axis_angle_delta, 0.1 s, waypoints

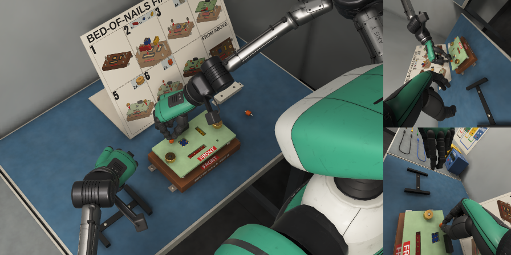R 486 -32 88, 3 3 -100, 67 74 4, 0, tips 15 38 124, 17 51 125, 6 44 69, -10 40 61, -21 40 55. L 462 164 140, 44 1 -90, -17 98 -7, 46, tips 15 -17 124, 24 -78 126, 6 -78 126, -10 -40 66, -22 -39 60. Camera -102 498 1156, 42 -43 -80, -73 -68 -1

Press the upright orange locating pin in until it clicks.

right position: 0.1 0.0 -0.5; rotation: -0.79 0.56 0.25 0.1; thumb: 0.1 0.9 -0.3; index: 0.1 -0.9 -0.4; middle: 0.0 0.0 -0.4; ring: 0.0 0.1 -0.4; little: 0.0 0.0 -0.2
left position: 0.1 0.0 0.1; rotation: 0.93 0.37 -0.03 0.2; thumb: 0.0 0.1 0.0; index: 0.0 0.0 0.0; middle: 0.0 0.0 0.0; ring: 0.0 0.1 -0.1; little: 0.0 0.0 0.0
